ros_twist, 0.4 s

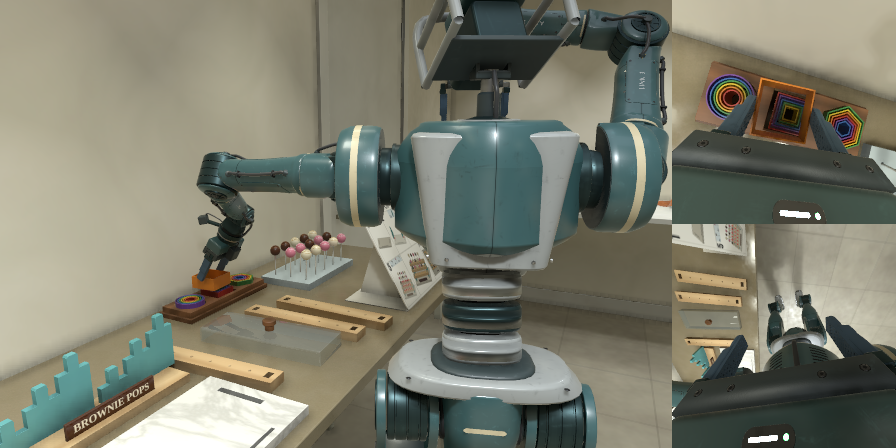R 289 2 501, 0 0 -100, 0 -100 0, 110. L 440 692 94, 13 51 -85, 97 -25 0, 75. Base. Camera -854 98 527, 96 17 -21, 17 -98 -2

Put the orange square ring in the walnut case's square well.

right_twist: {linear: {x: 0.000, y: 0.000, z: 0.000}, angular: {x: 0.00, y: 0.00, z: 0.00}}
right_gripper: {position: 0.110}
left_twist: {linear: {x: 0.037, y: -0.006, z: -0.014}, angular: {x: 0.01, y: 0.00, z: -0.13}}
left_gripper: {position: 0.071}
cmd_vel: {linear: {x: 0.000, y: 0.000}, angular: {z: 0.000}}
